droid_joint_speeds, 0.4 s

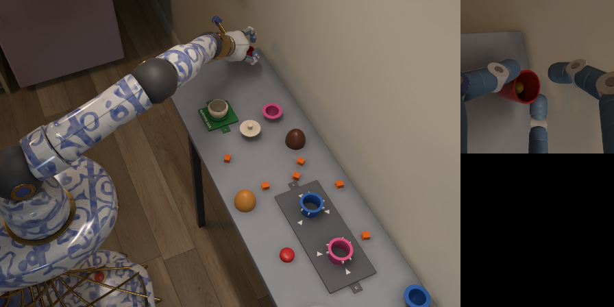R joints -16 71 42 67 65 -18 -40, 681 484 85, 60 53 -60, 79 -47 39, 31, tips 0 -26 146, 18 10 145, -20 14 146. Torso joints 542. Base. Camera 348 -670 1181, 14 57 -81, 97 -23 0

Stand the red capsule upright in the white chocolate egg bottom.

[0.00, -0.07, -0.01, 0.02, 0.14, 0.00, -0.10, 0.88, 0.000, 0.000, 0.000, 0.000, 0.000, 0.000, 0.000, 0.000, 0.000, 0.001, 0.000, 0.000, 0.000]
